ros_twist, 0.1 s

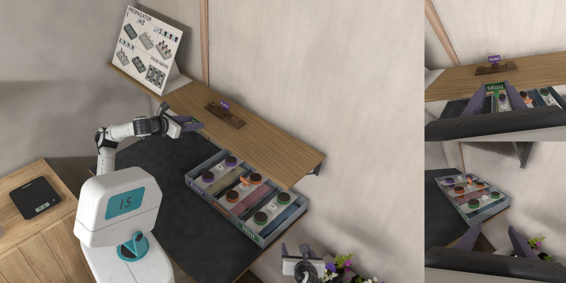R 566 -253 1017, 52 63 -57, 77 -64 0, 76. L 496 281 1281, 90 13 -42, 15 -99 0, 51. Base. Camera -77 -660 2153, 43 61 -66, 82 -57 -1

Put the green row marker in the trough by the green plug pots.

right_twist: {linear: {x: 0.000, y: 0.000, z: 0.000}, angular: {x: 0.00, y: 0.00, z: 0.00}}
right_gripper: {position: 0.076}
left_twist: {linear: {x: 0.005, y: -0.192, z: -0.153}, angular: {x: 0.00, y: 0.00, z: 0.00}}
left_gripper: {position: 0.047}
cmd_vel: {linear: {x: 0.000, y: 0.000}, angular: {z: 0.00}}
